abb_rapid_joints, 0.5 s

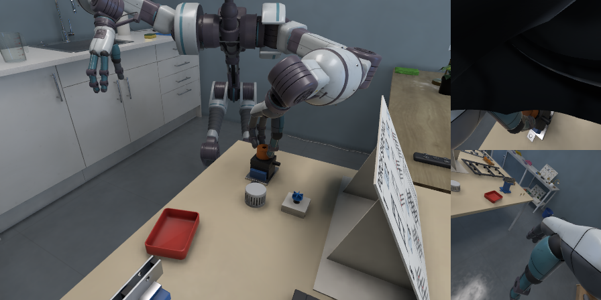R joints 37 116 4 133 82 -51 56, 594 -359 982, 0 0 -100, 100 0 0, 119, tips 21 -14 152, 30 130 154, 6 130 155. L joints 117 35 -75 76 116 -107 -102, 760 162 851, 1 -1 -100, 86 51 1, 44, tips 22 -26 153, 33 -90 155, 9 -90 155. Torso joints 278. Base. Camera 1468 123 1240, -86 -9 -50, -11 99 0
T_ROB_R: MoveAbsJ [37.1,115.5,4.4,133.4,81.7,-51.3,55.7], vmax, fine, tool0;
T_ROB_R: g_MoveTo 119.0;
T_ROB_R: Set_thumb [21.3,-13.5,151.9];
T_ROB_R: Set_index [30.0,129.6,153.6];
T_ROB_R: Set_middle [5.7,130.2,154.5];
T_ROB_L: MoveAbsJ [116.7,35.0,-75.2,76.3,116.4,-106.8,-102.1], vmax, fine, tool0;
T_ROB_L: g_MoveTo 43.8;
T_ROB_L: Set_thumb [21.5,-25.8,153.1];
T_ROB_L: Set_index [33.4,-89.6,154.6];
T_ROB_L: Set_middle [9.0,-90.5,154.5];
Set_torso [278.4];
Set_base [0.0,0.0,0.0];

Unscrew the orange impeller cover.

T_ROB_L: MoveAbsJ [116.1,35.0,-75.2,76.2,116.0,-106.4,-102.4], vmax, fine, tool0;
T_ROB_L: g_MoveTo 19.7;
T_ROB_L: Set_thumb [24.5,-59.9,143.2];
T_ROB_L: Set_index [32.1,-71.4,150.5];
T_ROB_L: Set_middle [8.1,-72.7,148.8];
Set_base [0.1,0.2,0.0];
